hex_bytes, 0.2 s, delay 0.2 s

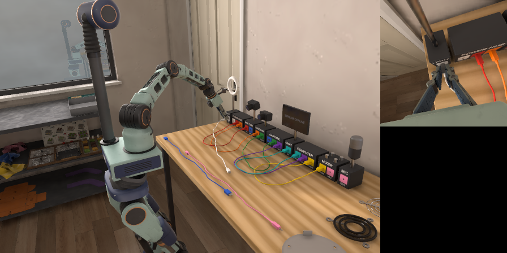R 195 630 1763, 46 86 21, 41 1 -91, 12. Base. Camera 685, -2 36 93, 100 6 0

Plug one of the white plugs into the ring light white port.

800800800800800800D57800800800
